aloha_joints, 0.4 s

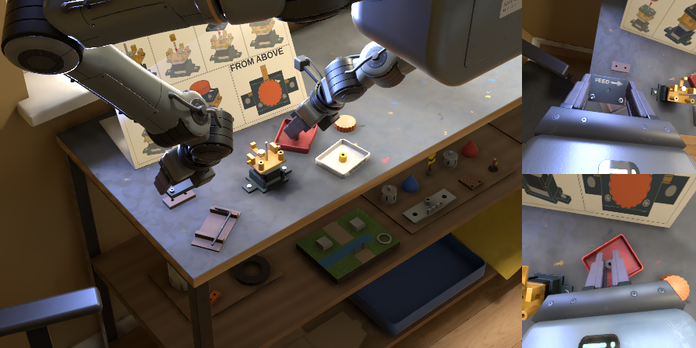R joints 21 24 -70 71 1 -37 -122, 487 -100 29, 55 15 -82, 26 -97 0, 15. L joints 71 43 -140 109 4 -55 -59, 401 234 135, 57 0 -82, 1 -100 1, 63. Torso joints 713. Base. Camera -629 799 1148, 61 -44 -66, -60 -80 -2
[1.235, 0.752, -2.436, 1.900, 0.073, -0.961, -1.031, 0.67, 0.375, 0.412, -1.216, 1.235, 0.024, -0.637, -2.130, 0.16, 0.713, 0.000, 0.000, 0.000]

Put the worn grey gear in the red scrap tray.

[1.235, 0.752, -2.436, 1.900, 0.073, -0.962, -1.031, 0.50, 0.376, 0.411, -1.216, 1.235, 0.023, -0.638, -2.129, 0.27, 0.713, 0.000, 0.000, 0.000]
